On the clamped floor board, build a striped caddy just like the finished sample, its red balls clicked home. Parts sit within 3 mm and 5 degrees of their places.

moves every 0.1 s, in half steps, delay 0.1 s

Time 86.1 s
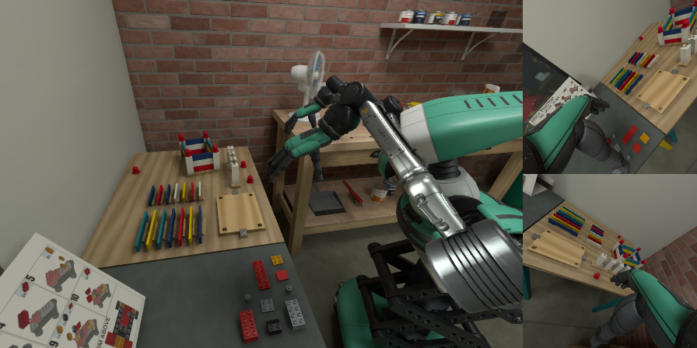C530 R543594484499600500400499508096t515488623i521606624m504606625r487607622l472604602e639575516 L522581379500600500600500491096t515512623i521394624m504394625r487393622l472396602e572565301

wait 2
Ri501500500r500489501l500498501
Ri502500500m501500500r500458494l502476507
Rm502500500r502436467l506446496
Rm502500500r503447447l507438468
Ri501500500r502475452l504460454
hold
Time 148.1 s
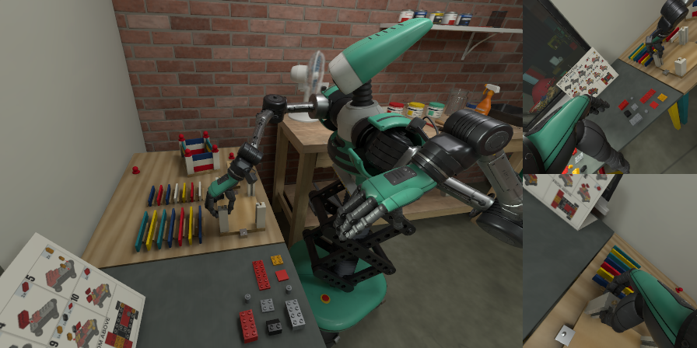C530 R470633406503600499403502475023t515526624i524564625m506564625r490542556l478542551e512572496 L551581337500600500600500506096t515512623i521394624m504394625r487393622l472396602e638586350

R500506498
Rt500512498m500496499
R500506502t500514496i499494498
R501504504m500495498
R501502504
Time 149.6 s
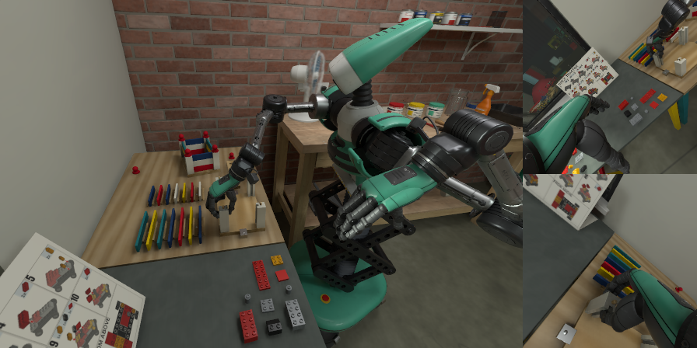C530 R471633406502600498403502475023t515527624i524565625m507565625r490542556l478542551e512572496 L551581337500600500600500506096t515512623i521394624m504394625r487393622l472396602e638586350

R504504501
R504502499
R506502497
hold
R504500499
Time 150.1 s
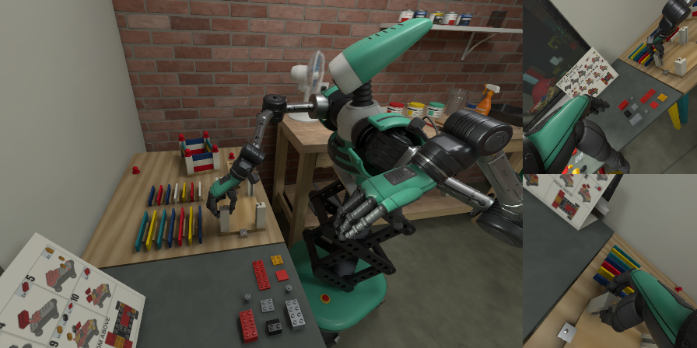C530 R471633406502600498403502475023t515527624i524565625m506565625r490542556l478542551e512572496 L551581337500600500600500506096t515512623i521394624m504394625r487393622l472396602e638586350

R504500499
R504502499
R504504497
R502506500
hold
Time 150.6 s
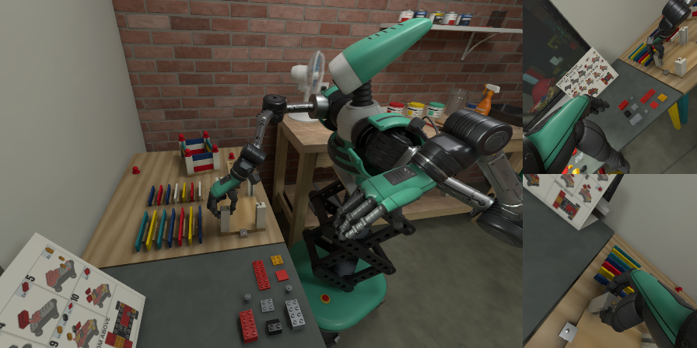C530 R471633405502600498403502475023t515527624i524565625m506565625r490542556l478542551e513572496 L551581337500600500600500506096t515512623i521394624m504394625r487393622l472396602e638586350

hold
R504504499
R504502497
hold
R502502498
R502502498
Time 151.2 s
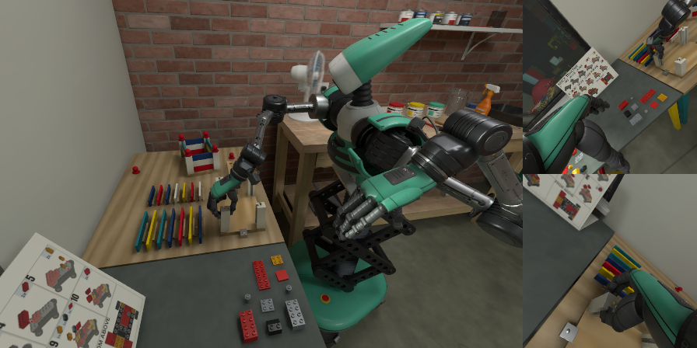C530 R472633405502600499403502475023t515527624i524565625m506565625r490542556l478542551e513572496 L551581337500600500600500506096t515512623i521394624m504394625r487393622l472396602e638586350

hold
hold
R502500500t501512497m500495499
Rt500505499i499497500m500498500e500510502
Rt500499500i500501500m500501500
Ri500501500
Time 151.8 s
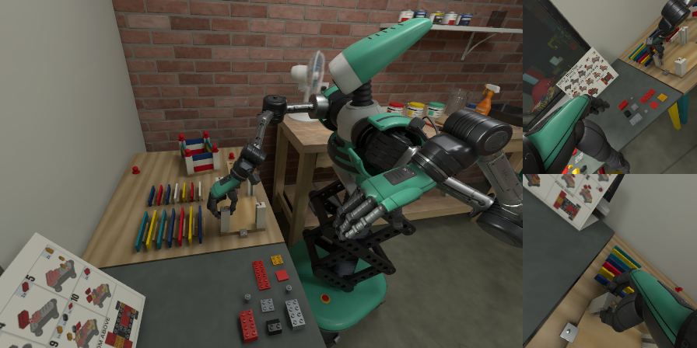C530 R472633405502600499403502475023t514527624i524565625m506565625r490542556l478542551e513573495 L551581337500600500600500506096t515512623i521394624m504394625r487393622l472396602e638586350

Rt500498500i500502500m500502500
R500496500t500498500i500502500m500502500
R500474500t500496500i500505500m500505500r500500501e498508502
R500452500t501492500i500509500m500509500r500498503l500498504e499512504
R498448500t501494500r500498506l500499503e498502502
